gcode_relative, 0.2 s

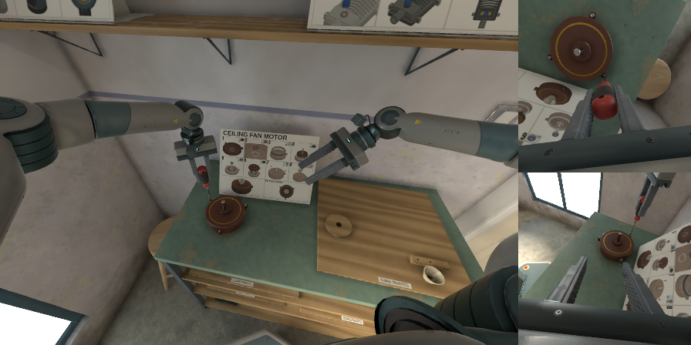R 511 -297 1150, 13 77 -62, 99 -17 0, 60. L 692 22 1045, 0 1 -100, -4 100 1, 33. Base. Camera 133 -27 1587, 68 -21 -70, -29 -96 0

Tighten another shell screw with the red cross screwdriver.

T2 G91 G1 X0.4 Y0.4 Z0.0 A-0.3 B0.1 C-23.3 S22.8
